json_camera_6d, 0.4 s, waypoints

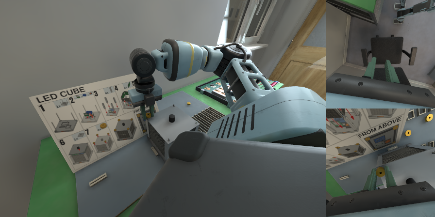R -62 27 452, 0 78 62, 88 -30 38, 22. L -395 323 -97, 0 79 62, 65 47 -60, 26. Base. Head -55 38. Camera 1277, 0 -79 -62
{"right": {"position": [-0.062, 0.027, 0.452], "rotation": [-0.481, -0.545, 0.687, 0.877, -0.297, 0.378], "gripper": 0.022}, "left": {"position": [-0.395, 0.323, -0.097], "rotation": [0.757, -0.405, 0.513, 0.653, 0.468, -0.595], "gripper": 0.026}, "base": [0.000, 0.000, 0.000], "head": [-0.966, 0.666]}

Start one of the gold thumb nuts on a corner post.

{"right": {"position": [-0.062, 0.027, 0.452], "rotation": [0.461, -0.551, 0.695, 0.887, 0.286, -0.362], "gripper": 0.000}, "left": {"position": [-0.395, 0.323, -0.097], "rotation": [0.756, -0.404, 0.515, 0.654, 0.465, -0.596], "gripper": 0.026}, "base": [0.000, 0.000, 0.000], "head": [-0.956, 0.667]}
